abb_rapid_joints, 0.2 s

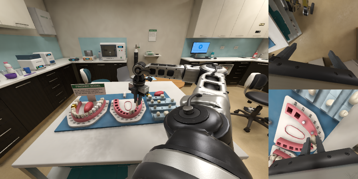R joints 65 102 -63 114 -86 88 112, 310 -471 962, 5 -1 -100, -99 14 -5, 18. L joints -14 139 39 86 138 -105 26, 377 298 1240, 0 0 -100, 0 100 0, 110. Torso joints 386. Base. Head -58 28. Camera 88 -77 1287, 47 -75 -47, -85 -53 0
T_ROB_R: MoveAbsJ [64.7,101.8,-62.6,114.1,-85.7,87.7,111.6], vmax, fine, tool0;
T_ROB_R: g_MoveTo 18.5;
T_ROB_L: MoveAbsJ [-14.5,139.4,38.5,85.8,137.9,-104.5,26.0], vmax, fine, tool0;
T_ROB_L: g_MoveTo 110.0;
Set_torso [386.0];
Set_base [0.0,0.0,0.0];
Set_head [-58.1,28.0];

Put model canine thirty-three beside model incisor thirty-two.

T_ROB_R: MoveAbsJ [64.2,100.6,-62.7,115.8,-86.0,86.9,111.4], vmax, fine, tool0;
T_ROB_R: g_MoveTo 0.5;
Set_base [-0.2,0.0,0.0];
Set_head [-58.0,28.0];
